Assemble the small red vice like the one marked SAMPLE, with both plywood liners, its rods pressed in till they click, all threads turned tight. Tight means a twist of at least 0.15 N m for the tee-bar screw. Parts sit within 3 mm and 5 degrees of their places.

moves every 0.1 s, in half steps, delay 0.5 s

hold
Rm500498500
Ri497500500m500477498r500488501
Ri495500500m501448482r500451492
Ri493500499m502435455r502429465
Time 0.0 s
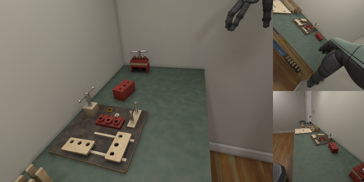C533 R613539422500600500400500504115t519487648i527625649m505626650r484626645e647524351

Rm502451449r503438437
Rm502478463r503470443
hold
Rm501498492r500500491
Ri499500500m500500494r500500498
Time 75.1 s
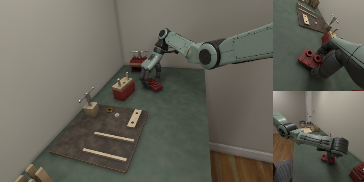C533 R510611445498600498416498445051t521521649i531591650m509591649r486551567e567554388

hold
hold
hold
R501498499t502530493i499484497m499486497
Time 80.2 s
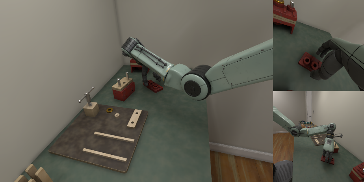C533 R511609443502600501584498554068t519513649i531600650m509599650r487548579e546568362

R500502500
hold
Rt500503500i500496500m500496500
Rt500504500i500495500m500495500
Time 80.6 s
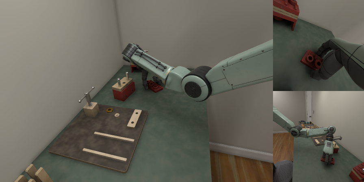C533 R511615444502600501584498554068t519513649i531600650m509599650r487548579e546569362

R500502500501500499500i500495500m500495500
Rt500504500i500495500m500495500
Rt500505500i500495500m500499500
Ri499500500
Ri500501500
Rt500505500
hold
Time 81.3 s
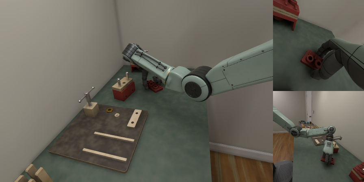C533 R511615444502600501584498554062t519514649i531595650m509595650r487548579e546569362

Rt500505500
Rt500505500
Rt500505500
hold
Rt500505500
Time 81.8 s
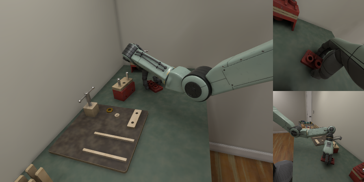C533 R511615444502600501584498554059t519516649i531595650m509595650r487548579e546569362

Rt500501500
Rt501516497i499492499m499492498r500500499
Rt503530493i498485498m499485496r500500496
Rt504539489i498480497m499481495
R500492500r500500496
R500476500t504538489i499480496m499480495r500500497
R497450500500498500500r500500497
R496422499501494501500r500501497
R490406496501484501500r500501497
R480404492500472500500
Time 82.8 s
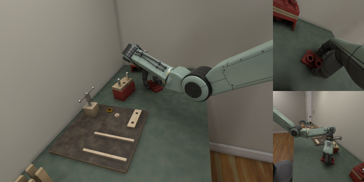C533 R511615444502600501584498554052t519522649i530593650m508593650r487548576e546569362

R476418491499466499500r500501497
R476436491499466499500
R476450491500464500500
R476458491500464500500t503539488r500501498
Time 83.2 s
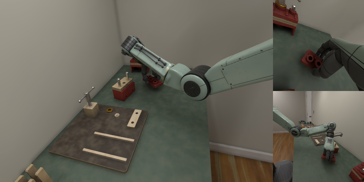C533 R510606444502600501583498556051t519522649i531593650m508593650r487549572e545568362

R476464491500464500500
R474468490501464501500
R476472488499466501500
R476474491499466501500
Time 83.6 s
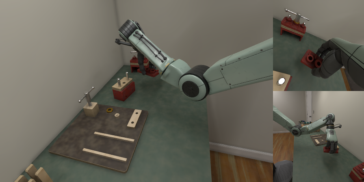C533 R505588442502600501565498576051t519522649i531593650m508593650r487550569e544568361

R477476492500464500500
R476480491500464500500
R476480491500464503500
R476480491500464503500
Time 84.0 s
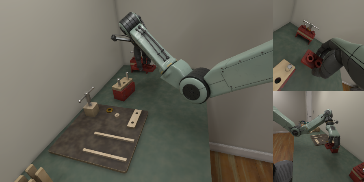C533 R499581440501600502541498591051t519522649i531593650m508593650r487551567e544569359

R477484489500466500500
R477486489500466500500
R474488490500464503500
R476488491500464503500
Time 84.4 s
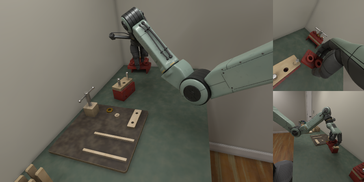C533 R493578438501600501515499599051t519522649i531593650m508593650r487551567e544570359

R477490489500464500500
R476490491500464500500
R476492491500464503500
R477494489500466503500
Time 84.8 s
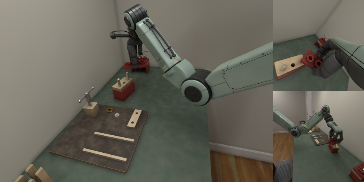C533 R488576436501600501491499600051t519522649i531593650m508593650r487551567e545571359

R477496489501466501500
R476498491500464500500
R476500491499464501500
R476502491500464503500t502538489i498480496r500501500
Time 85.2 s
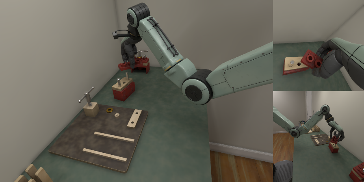C533 R482575434500600501460499592051t519522649i531593650m508593650r487551567e546571360

R476508491501466501500
R477512489501468501500
R481518491500472503500
R489522495499480501500
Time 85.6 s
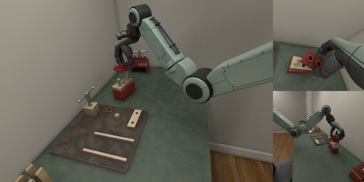C533 R476575432499600501437499577051t519522649i531593650m508593650r487551567e547570361

R494518497500490500500
hold
hold
hold
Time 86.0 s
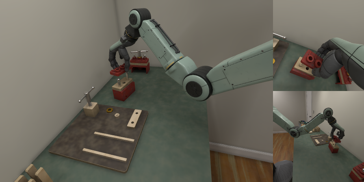C533 R471578430499600501421498561051t518522649i531593650m508593650r487552567e548569363

hold
R501494499
hold
R501494499
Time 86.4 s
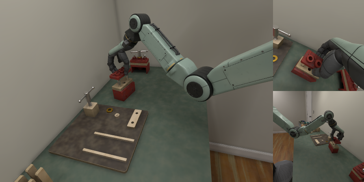C533 R469583430498600501415498553051t518522649i531593650m508593650r487552567e549570363

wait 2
R503496497
R504498496501500499500
R503500497
R500500500503500500500
R499500499
R498498496
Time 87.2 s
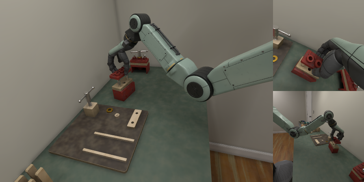C533 R469583430498600501415498553051t518522649i531593650m508593650r487552567e549570363

R501500496
R504498496
R504498498
R504496501t504538489m500480494
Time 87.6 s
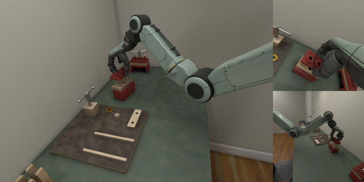C533 R470584430499600502415498553051t518522649i531593650m508593650r487552567e549571362

hold
R500498500
R499510499
R500522497
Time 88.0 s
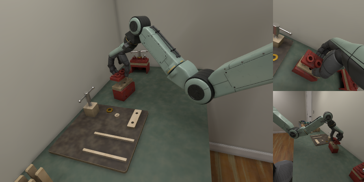C533 R470585429499600503415498553051t518522649i531593650m508593650r487552567e549572361

R501530499
R501530499
R501524499
R501512499
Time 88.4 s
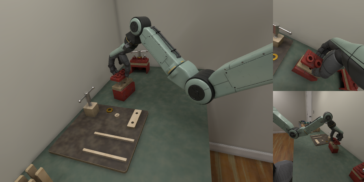C533 R470585429499600503415498553051t518522649i531593650m509593650r487552567e549572361

R501500499
hold
hold
R500500500t502520496i499490498m500490497
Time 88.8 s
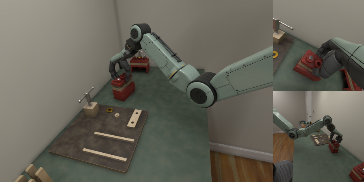C533 R470593429499600502415498553051t518522649i531593650m509593650r487552567e551575360

R500498500t500499500i500499500m500499500
Ri500501500m500501500
R501496499i500501500
R501490499t500501500i500501500m500501500
R501480499t500500499i500501500m500501500
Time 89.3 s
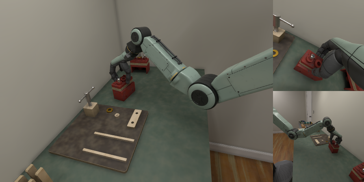C533 R470595429499600503415498553051t518522649i531593650m509593650r487552567e552576359

R501464499t500496500i500505500m500505500r500500501
R500454497t500491500i500508500m500507500r500498505
R500452497t501493500i500506500r500499506
R501460499m499502500r500499506
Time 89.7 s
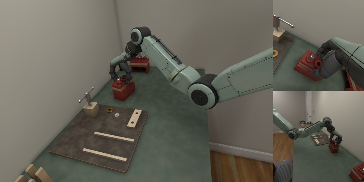C533 R470595429499600503415498553056t518519649i531594650m509595650r487552567e552575359

R500474500i500499500m499499500r500499507
Ri500498500
Rr500498505
Rt500501500
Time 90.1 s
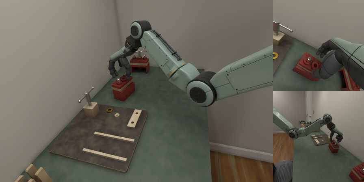C533 R470589429498600503415497553060t518518649i531597650m509597650r486552568e550573361

hold
hold
hold
hold
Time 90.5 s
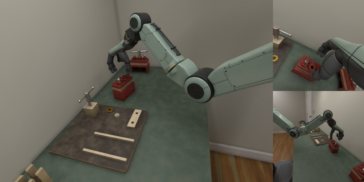C533 R470582429499600503415497553069t519512648i531601650m508601650r487550576e549571362

R499500501
hold
R500500500
hold
Rt500499500i499501500m500498499
Rt500494501i497507501m499486495
Rt500485501i493517501m498464476
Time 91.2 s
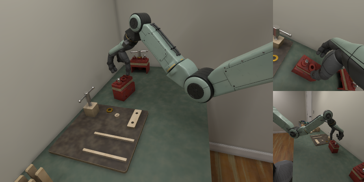C533 R470582429499600503415498553068t519513648i531600650m508600650r487548580e548571362

Rt500478500i493520500m499457455
Rt500480498i492517497m501468451
hold
hold
Rm501499493
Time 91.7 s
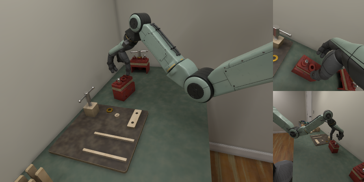C533 R470582429499600503415498553069t519510649i529604651m507592647r487548580e548571362

Rm500500495
hold
R500498497500502500500t500507502i499491502
R495496487500508500500t500511502i499488502
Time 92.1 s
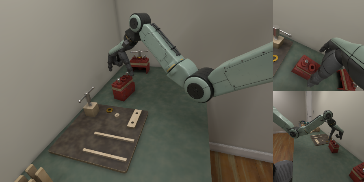C533 R470582429499600503415498553081t519488648i521623649m507553597r487548580e548571362

R491498475500514500500t500513501i499486501
R485504461500522500500t500511500i500488500
R480510451500528500500t500508499i500489500
R478514447500532500500t500508500i500490495
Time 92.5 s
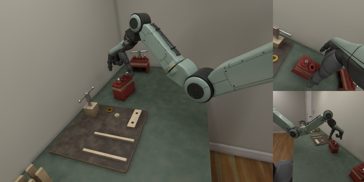C533 R470582429499600503415498553082t519487647i520625648m508552590r487548580e548571362

R478520447500532500500t500508499i500489489
R478522447500532500500t500510494i502490484
R480526445500532500500t501511487i503491485
R478528447500532500500t502510483i503491491
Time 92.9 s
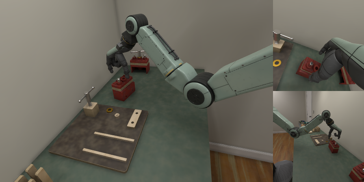C533 R467582422499600503423497564059t519502649i519607650m508552590r487548580e547573358

R478534447500532500500t502508485i501496496
R478542447500530500500i500497499
R479552450500530500500t501504497
R480562454500528500500t500503499
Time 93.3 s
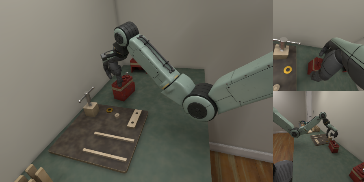C533 R463587411499600503441497581040t520513646i521592637m508552590r487548580e544577347

R485566464500522500500t500503500
R491556480500512500500
R497538492500504500500i500499500m500500499
R501518499t501504499i501496499m500500497r500500498
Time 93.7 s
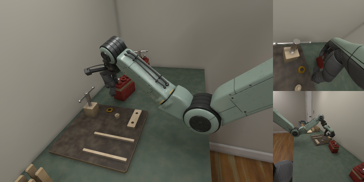C533 R458595399499600503463497593027t522523629i522586630m508552590r487548580e541580338

Rt501500500i500499500m500501500r500501500
R500500500t500501500i500501500m500500501
Rt500499500r500500501
R500502500
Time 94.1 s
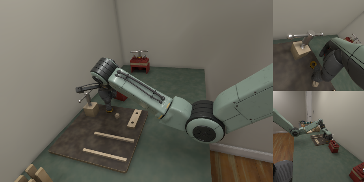C533 R455608392499600503476497597024t522526629i522586630m508552590r487548580e541582331

R499510501
R497520500
R497526500500502500500
R497528500
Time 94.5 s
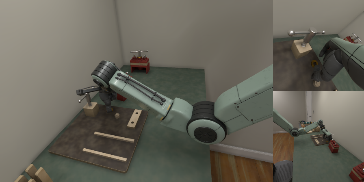C533 R455609392499600503476497597022t523527629i523584630m508552590r487549579e541583331

R499524499
R499516499
hold
hold
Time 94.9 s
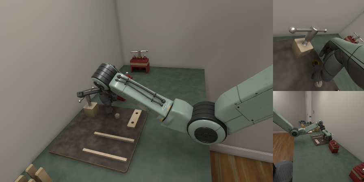C533 R455613392499600503476497597022t523527628i523585630m508552590r487548580e542583331

R500500500t500501500i500499500
Rt500504500i501496500
Rt500505500
Ri501495500
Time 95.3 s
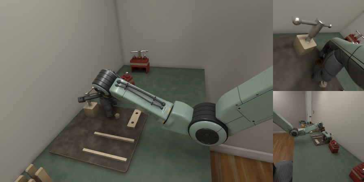C533 R454617392499600503477497597022t522527628i523585630m508552590r487548580e542584330

Ri500496500
Ri500496500
Rt500502500i500496500
Rt499503500i500496500
Rt500504500i500498500
Rt500501499i500498499m500500499
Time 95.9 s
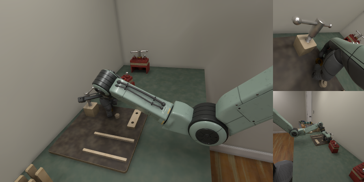C533 R454617392499600503477497597016t523532628i523581630m508552590r487548580e542584330

Rt501504498i501494497m500500496r500500497
Rt501507497i502491496r500500496
Rm500500496
Rt500509497i502490496m500500496r500500497
R500498500r500500497
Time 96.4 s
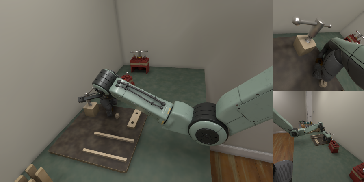C533 R454617392499600503477497597012t522534629i523578631m508552590r487548580e542584330

R500496500m501500496r500500497
R500494500m501500496r500501497
R500484500r500501497
R500474500m500500496r500501497
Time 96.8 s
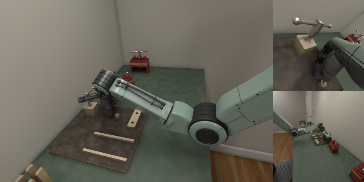C533 R454617392499600503477497597012t523534629i524577631m508552585r487548576e542584330

R504460507500494500500t500507497i501493497r500501497
R509448517499488499500t500504498i500496498m500501497r500501497
R514432529499482499500r500501498
R518420539500476500500m500501499r500501499
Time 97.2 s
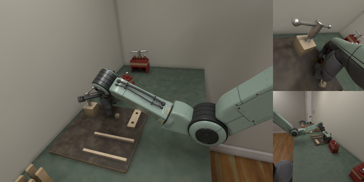C533 R454616392499600503477497597012t523534629i524577631m508552581r487549573e542584330

R523416546500474500500i501495498
R523414549497472500500t500505498i501494498
R524416550497468500500t500506497i501493497
R524418553500468500500t500507497m500501500
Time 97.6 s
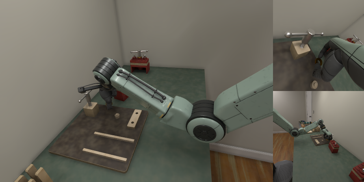C533 R455608394499600503473497596012t522534629i524577631m508552577r487550569e542583332

R524428553500468500500t501508496i502492496
R526436554499466499500t501509496i502491496r500501500
R527452556500466500500
R527472553500468500500
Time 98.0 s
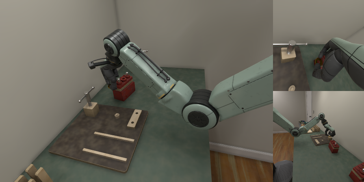C533 R460590403499600502454498589012t522534629i523577631m508553576r487551568e541579341

R524506547499470501500
R520538540499474501500
R512568528500482500500
R506584517500490500500
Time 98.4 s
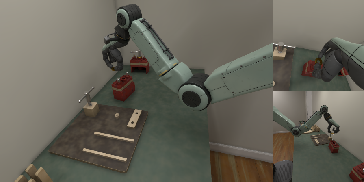C533 R466572417499600502430498572012t523534629i524577631m508554576r487552568e541571354

R504576507
R501554501
R501528501501500501500t501508497
Rt500505498i500494498m500500499r500500499
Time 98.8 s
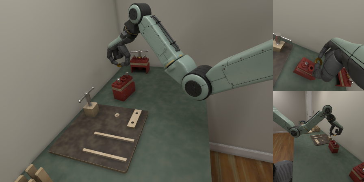C533 R471576427499600501417498555012t523534629i524577631m508554576r487552568e547569363

R500500500t500503498i500496498
Rm500499500r500499500
hold
R500504500m500500501
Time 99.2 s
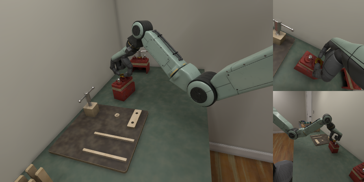C533 R472590428499600501415499553012t523534629i524577631m508554576r487552568e551574361

R500510500
R501514499
R501514499
R500510500
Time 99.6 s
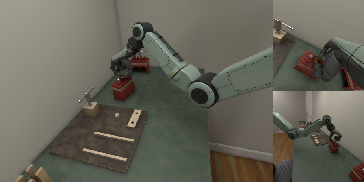C533 R472591428498600501415498552012t523534629i523577631m508554576r487552567e552575360

hold
hold
R500498500r500500501
Rt500501499i500498499
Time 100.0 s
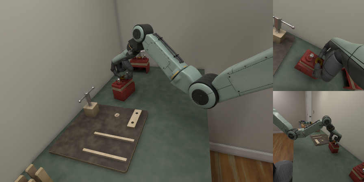C533 R472593428498600501415498553012t523534629i523577631m508554576r487551567e552576360

Rt500499500i500501500r500500499
R500498500r500500499
R500490500i500501500
R500482500t500497500i500504500m500499504r500499504
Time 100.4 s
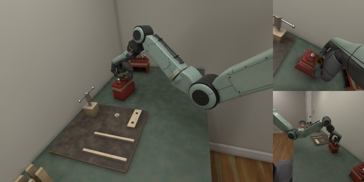C533 R472594428498600501415498553012t523534629i523577631m508554576r487551567e552576359

R501470499t500494500i499507500m500498508r500498507
R501458499m500498509r500497508
R500456500m499500507r500499507
R500462500m499500505r500500505
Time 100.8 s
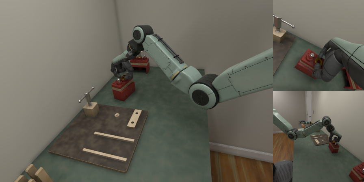C533 R472593428498600501415498553013t523533629i523578631m508554576r487551567e552576359

R500478500m500500504r500500504
hold
hold
hold
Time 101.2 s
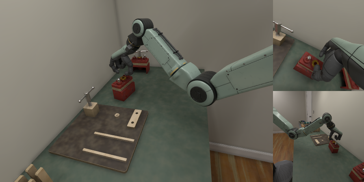C533 R472586428498600501415498553021t523528629i522585631m508552585r487548575e551574361

hold
Rt500498505i500504506m499500505
Rt500487515i501517516m498507526
Rt501472519i503531518m498534551
Rt498465514i505532512m501563553
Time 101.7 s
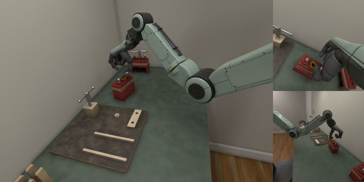C533 R472582428498600501415498553022t523527629i522585631m508552589r487548579e550572362

Rt498472505i506518504m502561534
Rt497486499i506509499m501543510
Rt498495498m501520500
Ri502503499
Rt499499500m500504500
